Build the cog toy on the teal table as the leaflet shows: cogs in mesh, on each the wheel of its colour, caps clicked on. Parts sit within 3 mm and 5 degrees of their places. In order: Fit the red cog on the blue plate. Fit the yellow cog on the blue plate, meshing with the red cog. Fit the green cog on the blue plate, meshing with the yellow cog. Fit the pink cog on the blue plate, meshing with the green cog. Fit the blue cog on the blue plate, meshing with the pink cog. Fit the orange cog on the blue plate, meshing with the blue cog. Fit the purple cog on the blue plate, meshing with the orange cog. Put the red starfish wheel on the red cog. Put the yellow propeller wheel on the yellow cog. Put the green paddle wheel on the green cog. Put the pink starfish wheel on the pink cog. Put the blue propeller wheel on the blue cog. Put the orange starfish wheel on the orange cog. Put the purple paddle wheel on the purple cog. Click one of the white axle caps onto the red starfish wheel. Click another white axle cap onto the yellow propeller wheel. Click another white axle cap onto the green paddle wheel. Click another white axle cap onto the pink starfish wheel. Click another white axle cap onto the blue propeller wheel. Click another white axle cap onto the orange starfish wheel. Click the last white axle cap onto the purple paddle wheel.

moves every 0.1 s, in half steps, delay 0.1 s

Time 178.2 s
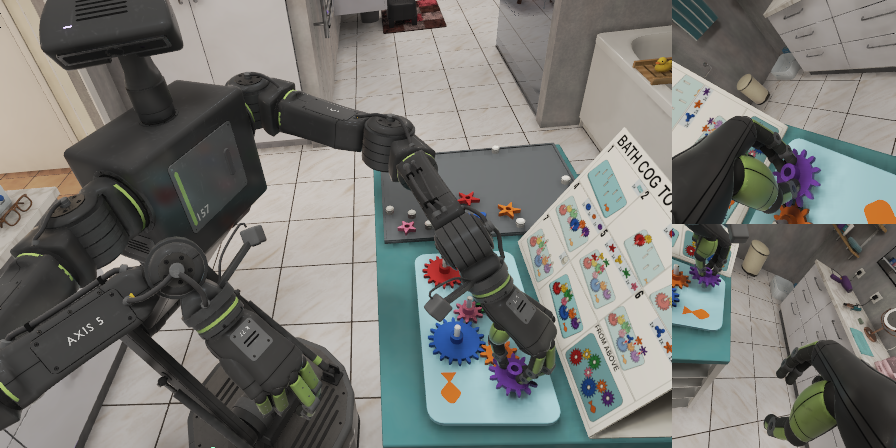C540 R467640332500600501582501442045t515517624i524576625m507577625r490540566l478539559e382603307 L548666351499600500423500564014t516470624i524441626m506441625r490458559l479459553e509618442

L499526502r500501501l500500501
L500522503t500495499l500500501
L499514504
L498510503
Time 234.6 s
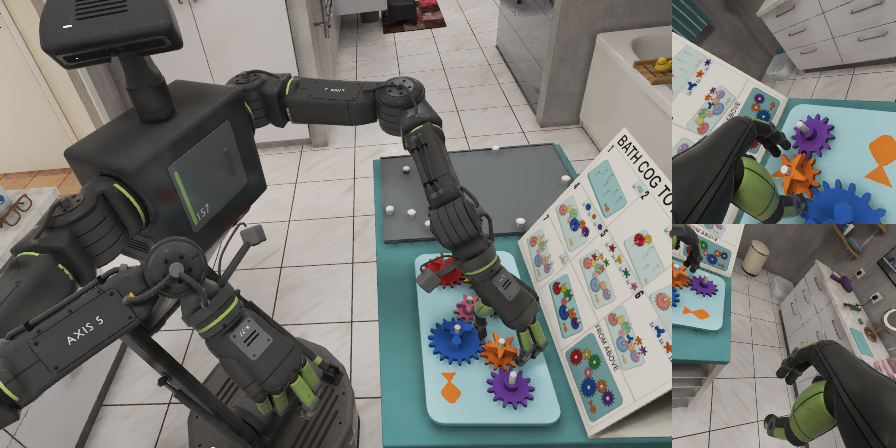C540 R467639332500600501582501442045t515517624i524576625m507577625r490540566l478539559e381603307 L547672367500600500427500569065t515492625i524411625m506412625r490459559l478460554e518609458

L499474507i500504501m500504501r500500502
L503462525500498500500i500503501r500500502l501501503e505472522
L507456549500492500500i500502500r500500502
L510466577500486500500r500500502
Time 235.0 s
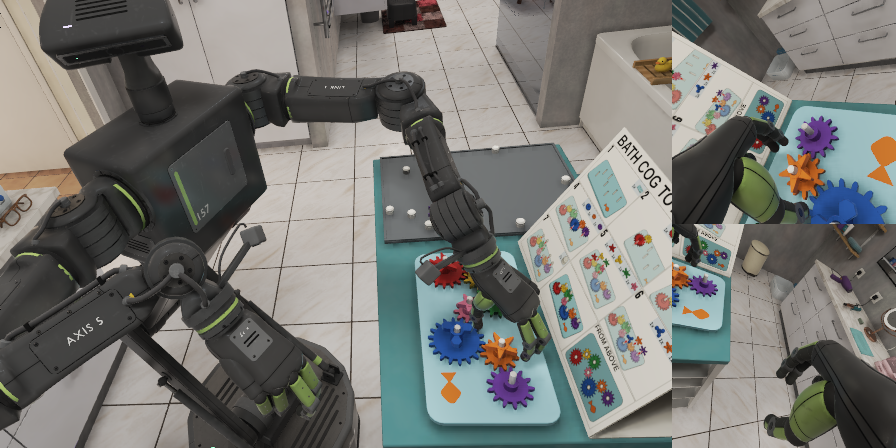C540 R467640332500600501582501442045t515517624i524576625m507577625r490540566l478539559e381603307 L548667368500600500427500568072t515496624i524409625m506410625r490459562l479461558e518606461

L510482600500484500500r500500502
L510496613500482500500r500500502e511488596
L508506616502480501500e505492593
L505510613502480501500e499496591
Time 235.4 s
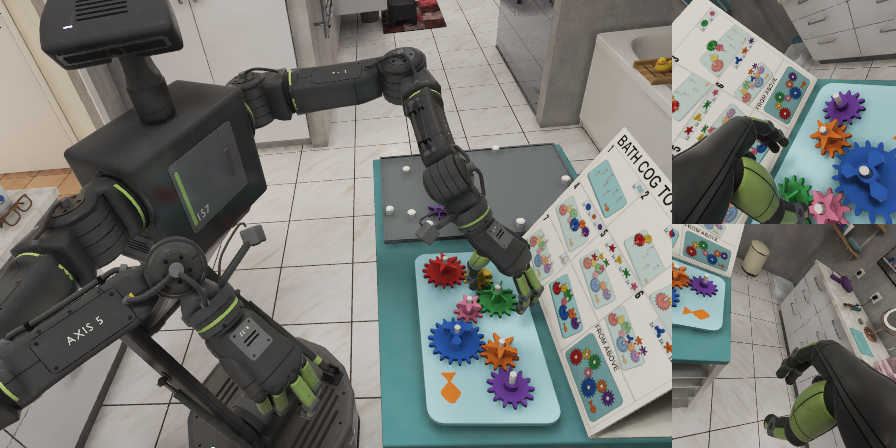C540 R467639332500600501582501442045t515517624i524576625m507577625r490540566l478539559e381604307 L550663388501600500419501559071t515496624i524411625m506410625r490459565l479461559e521601479

L502512614502480501500
L496512614500480500500
L493512615500480500500
L490512612502480501500
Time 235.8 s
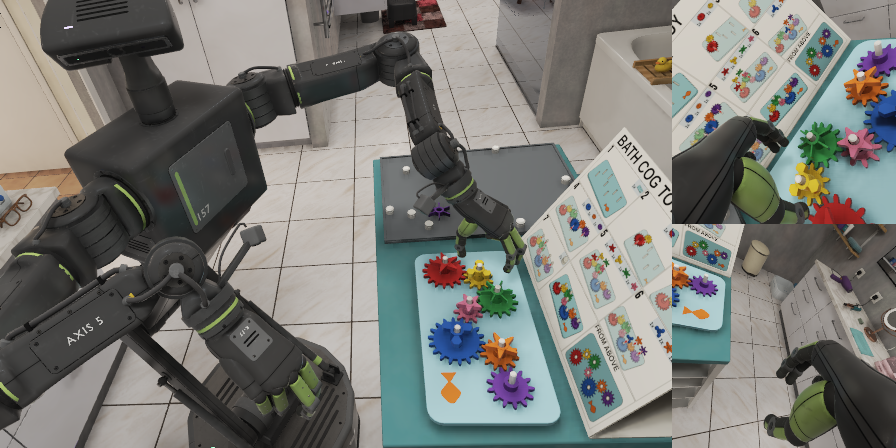C540 R467640332500600501582501442045t515517624i524576625m507577625r490540566l478539559e381604307 L550665412501600500411501546071t515496624i524411625m506410625r490459566l479461559e519602499

L488512613502480501500e470506586
L483512612502480501500e463504588
L480512609500480500500e456508588
L477514609500480500500e449514584
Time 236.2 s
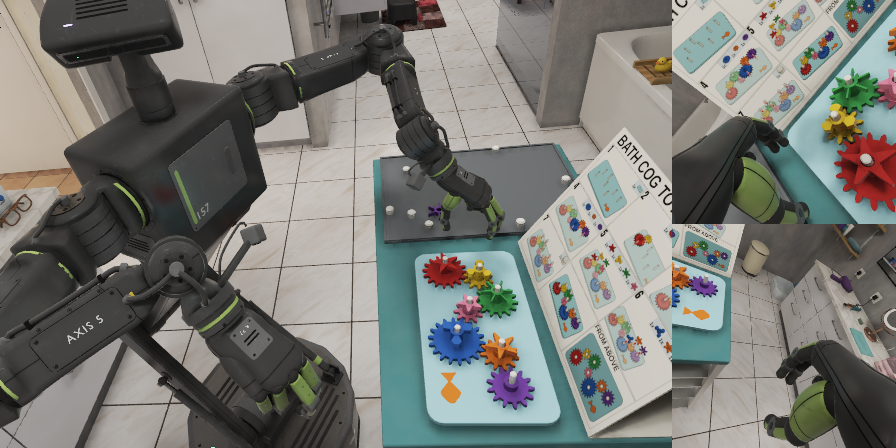C540 R467639332500600501582501442045t515517624i524576625m507577625r490540566l478539559e381603307 L547668437500600500405500532071t515496624i524411625m506410625r490459566l479461559e512603519

L474512607502482501500e443512582
L475510593502484501500
L479512572502486501500
L484514549502492501500
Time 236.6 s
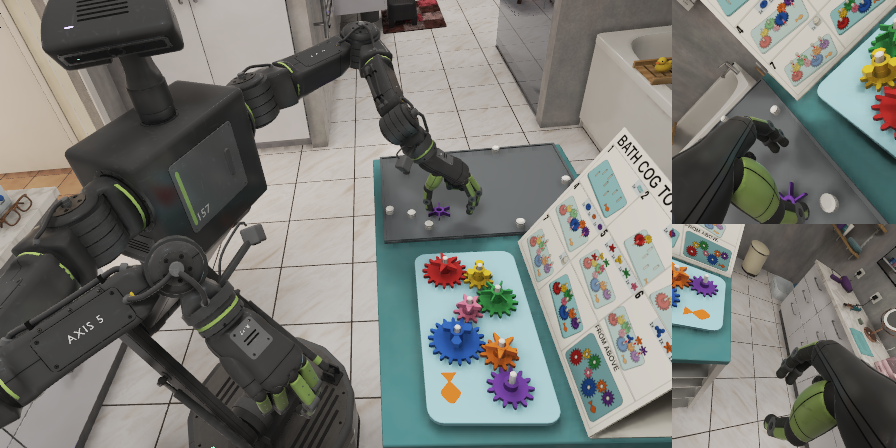C540 R467639333500600501582501442045t515517624i524576625m507577625r490540566l478539559e381604307 L542671459500600500402500519071t515496624i524411625m506410625r490459566l479461559e500606537

L490512528500496500500
L496506512
hold
hold
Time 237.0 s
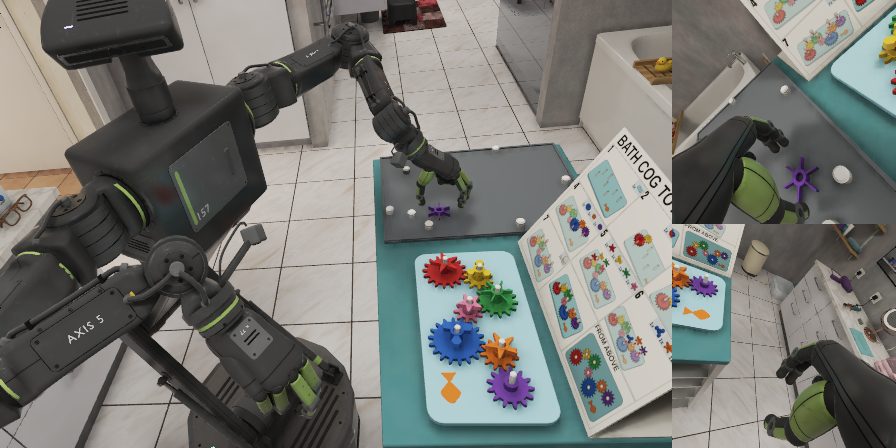C540 R467639332500600501582501442045t515517624i524576625m507577625r490540566l478539559e382604307 L540674466500600500401500515071t515496624i524411625m506410625r490459566l479461559e495608542

hold
hold
L498498499
hold
L498498499
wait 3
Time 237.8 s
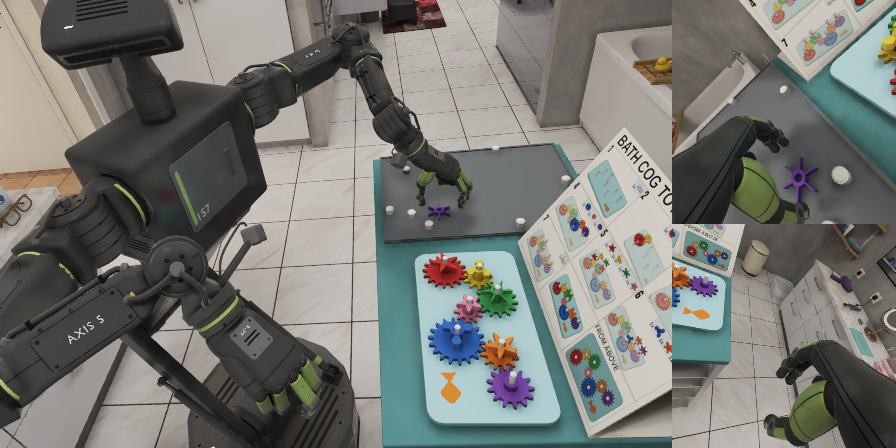C540 R467639332500600501582501442045t515517624i524576625m507577625r490540566l478539559e382604307 L540674466500600500401500515071t515496624i524411625m506410625r490459566l479461559e495608542

L496516499t500487500i500513500m500512500
L497530498500498500500
L498526499t500488500i500512500m500512500
L498512499t500490500i500512500m500512500
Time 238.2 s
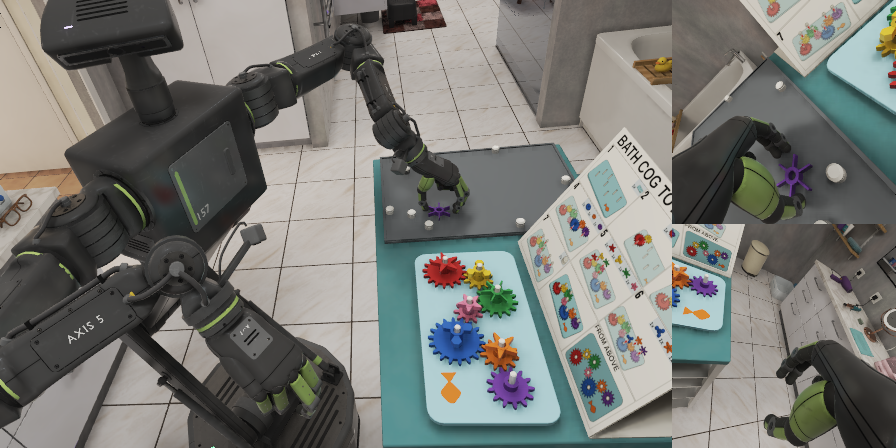C540 R467639332500600501582501442045t515517624i524576625m507577625r490540566l478539559e382604307 L539678465500600500401500514049t515485624i524422625m506421625r490459566l479461559e496609541

Lt500491500i500505500m500510500
Lt500492500i500505500m500505500
Lt500498500i500503500m500503500
L499498502t500496499i500504499m500503499
L499490502t501489497i499507498m500507497r500500497l500500498
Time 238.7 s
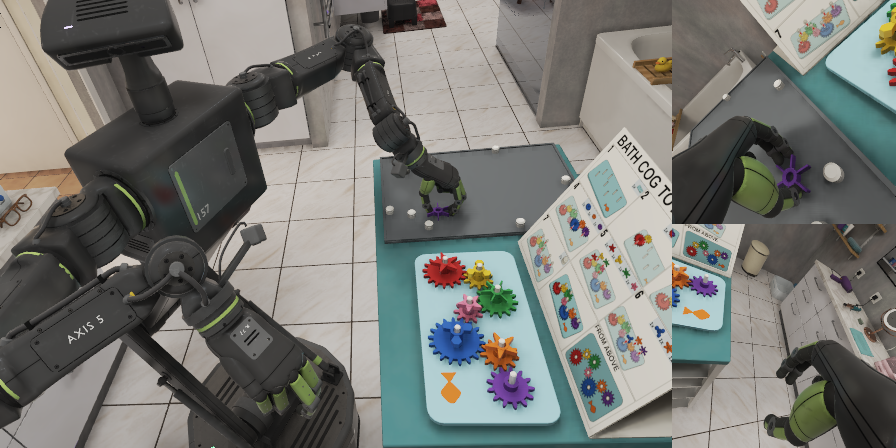C540 R467639332500600501582501442045t515517624i524576625m507577625r490540566l478539559e382604307 L539679465500600500401500514032t515477625i524430626m506430626r490459566l479461559e497609540

L498476499t501481495i499509498m500509497
L500456490500502500500t501485497i499507499m499507498r500500497l501500497
L503444477500504500500t501488498r500500497
L505442448500508500500m499507498l501499498
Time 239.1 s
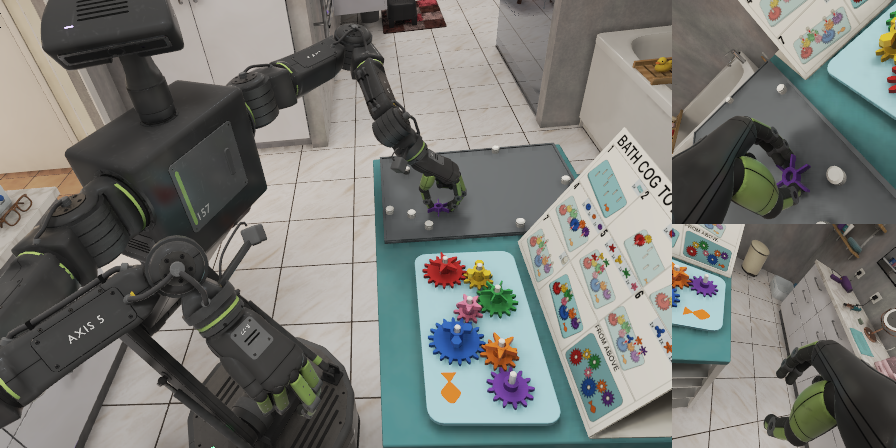C540 R467639333500600501582501442045t515517624i524576625m507577625r490540566l478539559e382604307 L539674464500600500401500514027t515475624i523433625m507432625r490459563l479461557e496608541

L509450421500512500500r500500497l500500498
L513466403500514500500l500500498e560472420
L513480396500516500500t500489497i501504499r500499497l500500498e558472413
L512490395500518500500t500490497i501503499m499506498l500499498
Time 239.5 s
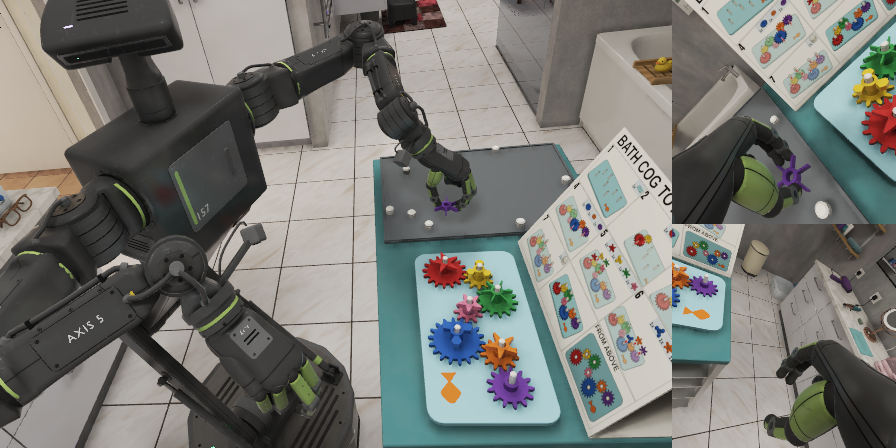C540 R467639333500600501582501442045t515517624i524576625m507577625r490540566l478539559e382603307 L542664449500600500402500522027t516475624i523433625m507432625r490460559l479461554e506604530

L511494396500516500500r500499498l500499498
L511494396498516499500
L512496395498516499500t500486497i500505499m499508497r499499499l500499499
L513494396498516499500t500484496i499506499m499509497l500499499e524492405
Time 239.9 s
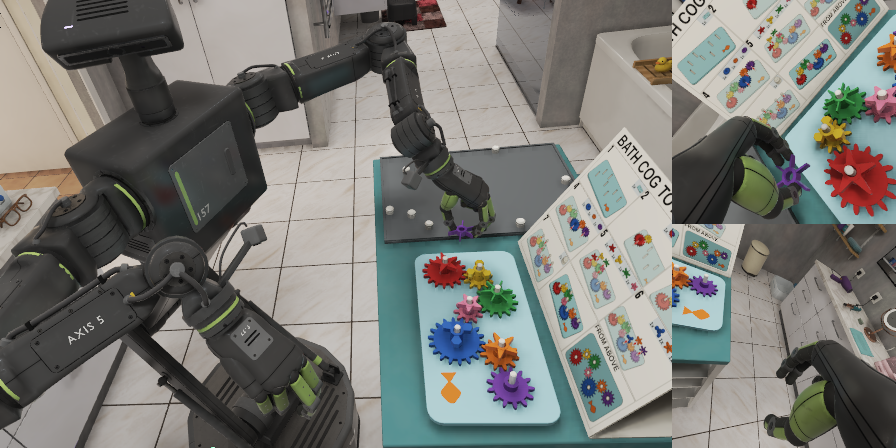C540 R467639332500600501582501442045t515517624i524576625m507577625r490540566l478539559e381604307 L545663426500600501406499534027t516475624i523434625m506432625r490459557l479459552e516601510

L513496396500516500500t501483496i499507498
L513494396498516499500t501482496i500509498m500511497r500499499
L511496396498516499500i500509498
L512494397498518499500t501483496i500508498m499510497
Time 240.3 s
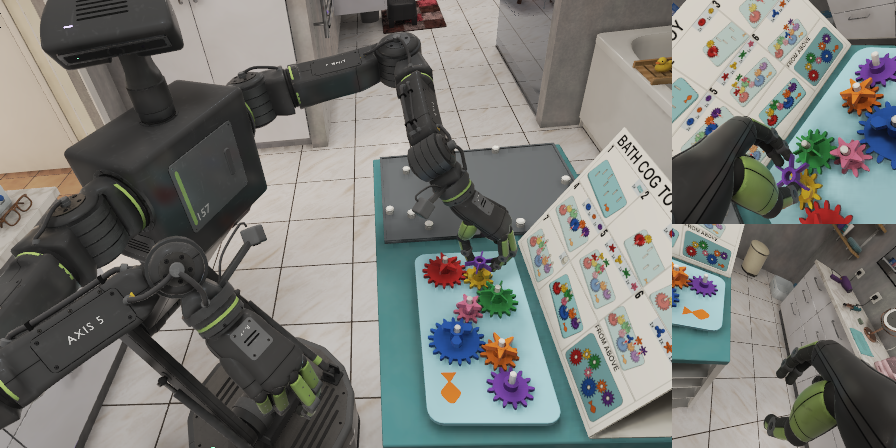C540 R467639332500600501582501442045t515517624i524576625m507577625r490540566l478539559e381604307 L548663403499600501411499545026t515474624i523434625m506433625r490458556l478458551e521600490

L513494396498518499500t500486496i500505498m499508497e494506404
L513494396498516499500t500490498i500503499m499506498e487508403
L513494396498516499500t500493499i501502500m499504499e480510400
L514496399498516499500t500494499i501502500
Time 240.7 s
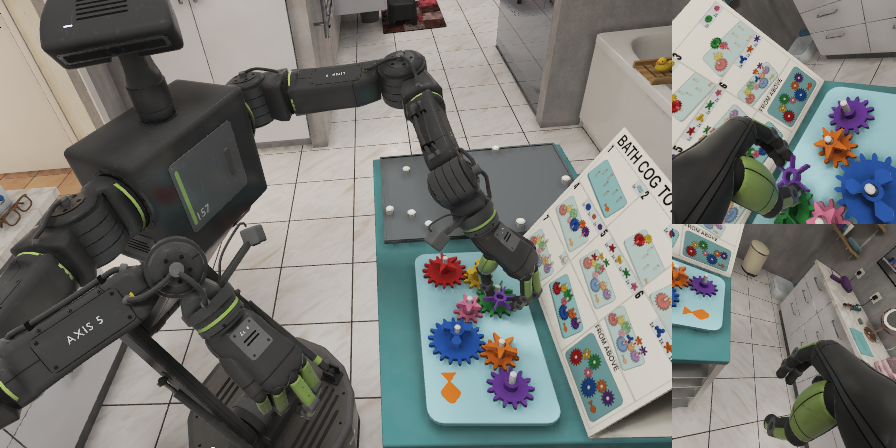C540 R467639332500600501582501442045t515517624i524576625m507577625r490540566l478539559e381603307 L552662379499600501417499556026t515475624i523434625m507433625r490457556l478458551e520602469

L513494403498516499500t500494499i501502500r500500501l500500501
L513498416498514499500t500496499i501501500m499503499
L512500433498510496500t500497499i501500500r500501503l501501502
L508504458498506496500t500498499m499502499r500501503l501501503
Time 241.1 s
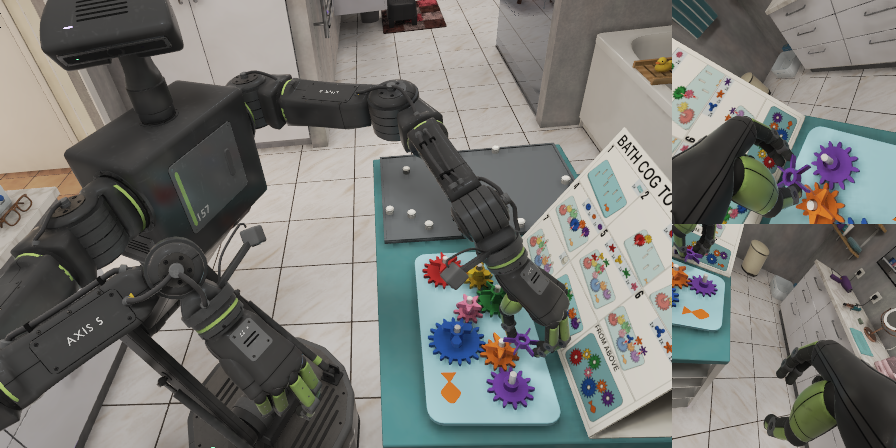C540 R467640332500600501582501442045t515517624i524576625m507577625r490540566l478539559e381604307 L555662358499600501425498566028t515476625i523434625m507433626r490457557l478458552e513606447

L505506478498504499500t500497499r500501503l501501503
L502504494t500492499i501501500m499504499
Lt500488498i500504499m499506498r500500499l500500499
Lt501483496i500506498m499509497r500499498
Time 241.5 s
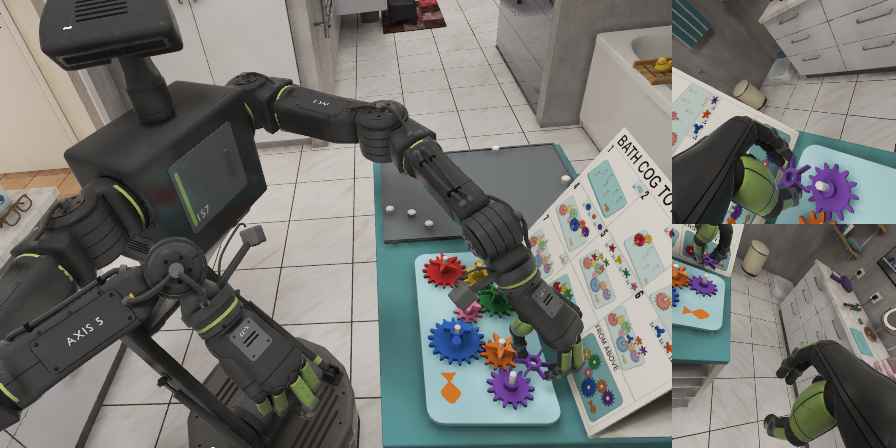C540 R467639332500600501582501442045t515517624i524576625m507577625r490540566l478539559e382604307 L556663351499600500427499568028t515476624i523433625m507433625r490459560l479460555e508609438

Lt500486497m499508497r500499497l500499498
Lt500489497i501504499m499507497l500499498
Lt500492498i501503500m499506498r500499498
Lt500494499i501501500m499504499
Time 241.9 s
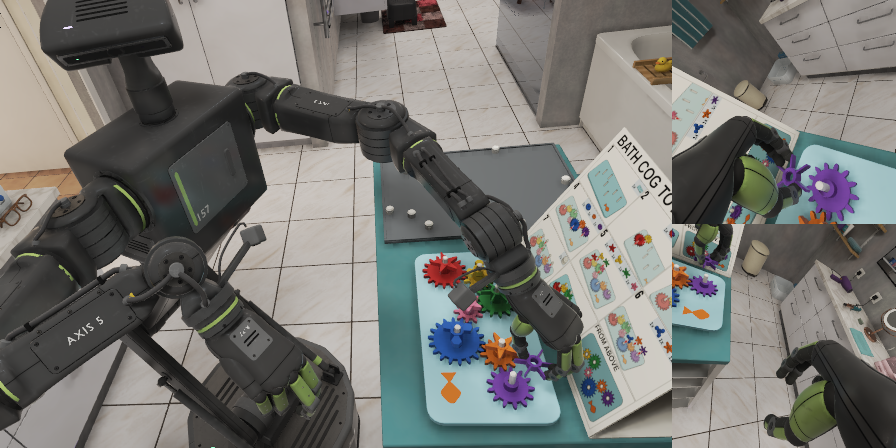C540 R467639332500600501582501442045t515517624i524576625m507577625r490540566l478539559e382604307 L556663351500600500427500568027t515475624i523434625m507433625r490458558l478459552e508609438

L499496507t500493499i501502500
hold
Lt500494499i500503499
L498498503t500495499m499504499r500501501
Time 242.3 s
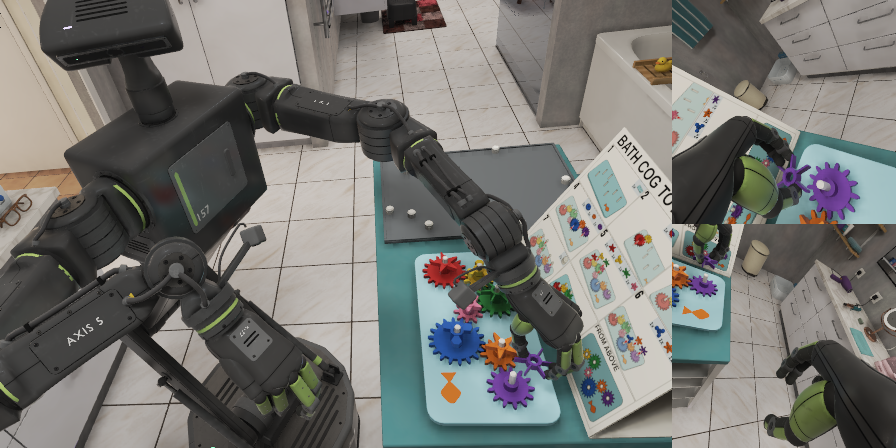C540 R467639332500600501582501442045t515517624i524576625m507577625r490540566l478539559e382604307 L556663351500600500427500568028t515476624i523434626m507433626r490457557l478459552e508609439

Lt500496499i500502499m499503499l501500501
L486500502i501501500r500501502l501501502
L464502497t500494499m499503499
Re500498500 L458502495t501491498i500503499m499505498e503506505
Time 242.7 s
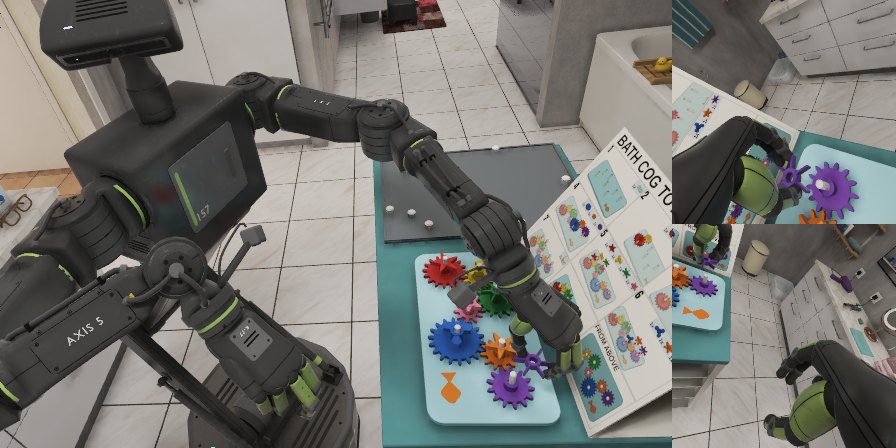C540 R467640332500600501582501442045t515517624i524576625m507577625r490540566l478539559e382604307 L555663351500600500427500568028t515477624i523434625m507433626r490458558l479459553e508609439

L471506498i500504499r499499498l500499499
L486510502t501491498l500499498
L495512503t500489498m499505498
L498514503i500505499m499506498
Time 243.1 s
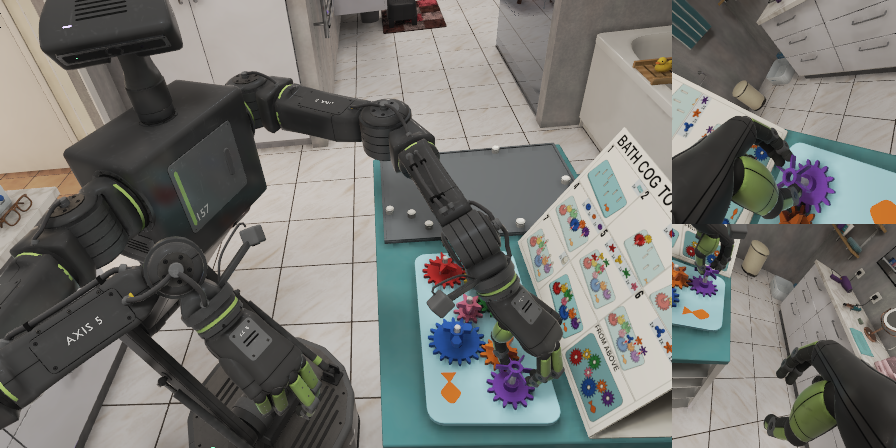C540 R467639332500600501582501442045t515517624i524576625m507577625r490540566l478539559e381603307 L549665350500600500427500568027t515476624i523434625m507434625r490457557l478459552e509610441

L498516503r500499499
L498518503l500500499
L498518503
L499516502t500492498i501503499m499504498
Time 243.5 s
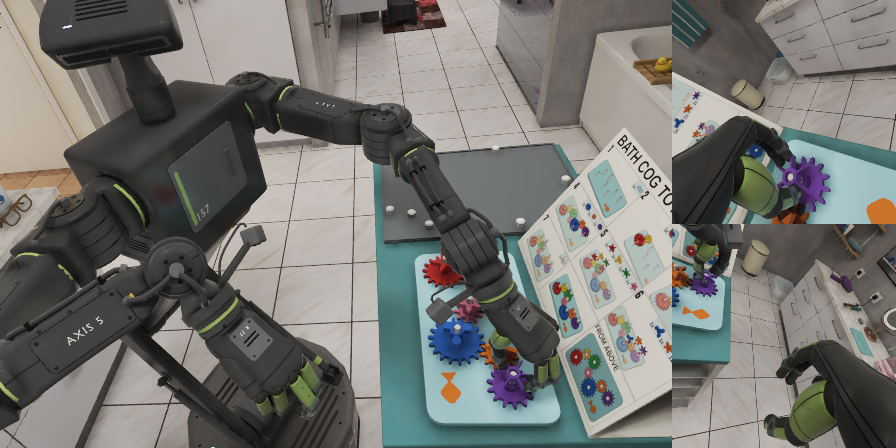C540 R467639332500600501582501442045t515517624i524576625m507577625r490540566l478539559e381603307 L549669350500600500427500568027t515476624i522434625m507434625r490457556l478459551e509612440

L499512502t500493499m499504499
L498506503
Lt501491498
L499500504t501489498m499505499
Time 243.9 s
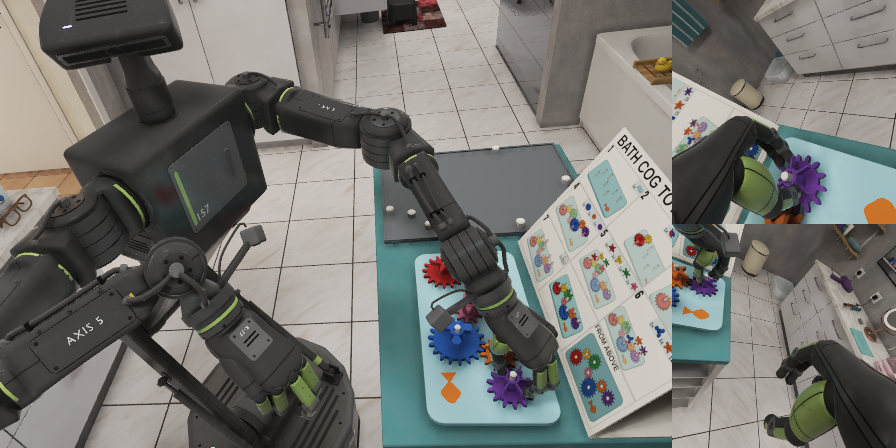C540 R467639332500600501582501442045t515517624i524576625m507577625r490540566l478539559e381603307 L549672350500600500427500568028t515476624i523434625m507433625r490457556l478459551e509614440

Lt501488497i500504499m499506498
Lt501488497i500506499m499507498
Lt501494499i500503500m499504499
L499498504t500501500i501500500m500500501
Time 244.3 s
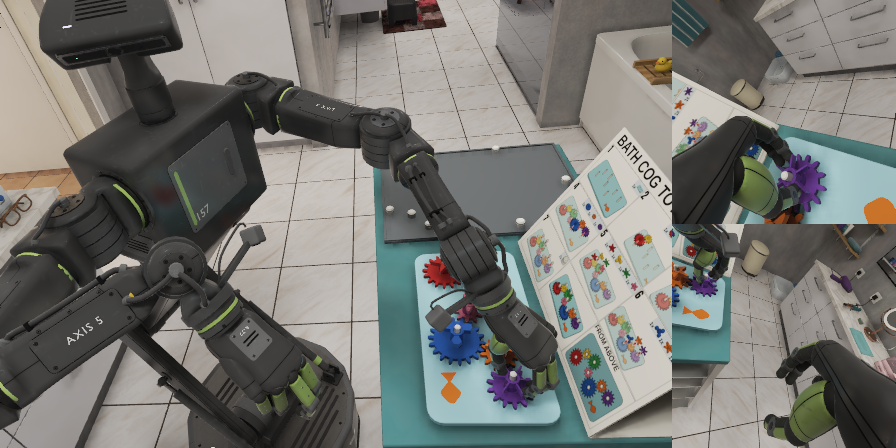C540 R467639332500600501582501442045t515517624i524576625m507577625r490540566l478539559e381603307 L549672350500600500427500568027t515475624i523434625m507433625r490457556l478459551e509614440

Lt500503500i500498500m500498500
Lt500504500i500496500m500496500
L499492502t500510500i500488500m500487499r500501502l500501501
L499482502t500510500i501484499m499484499r500502506l501503503
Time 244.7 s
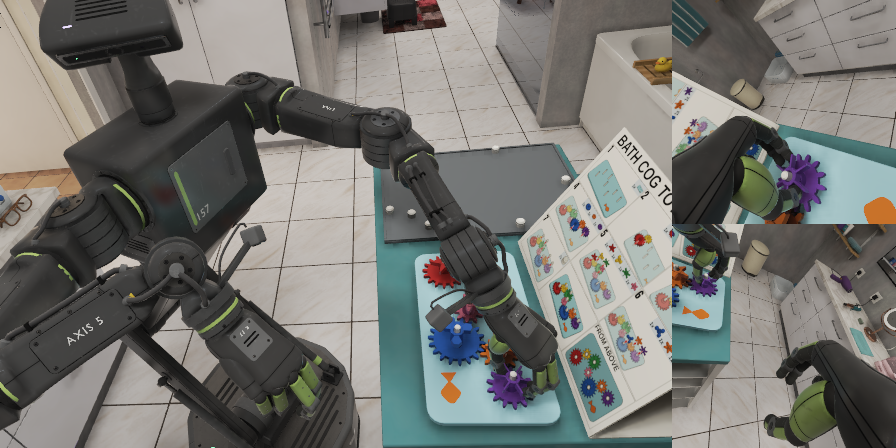C540 R467640332500600501582501442045t515517624i524576625m507577625r490540566l478539559e381603307 L549672350500600500427500568032t515478624i522432625m508431626r490457556l478459551e509614440

L497464510i501488499m499489499r500501504l501502505
L496448525500498500500i501496500m499497500r500503504
L493442548500496500500r500501504
L488454577500492500500r500502503l500500502e539460577
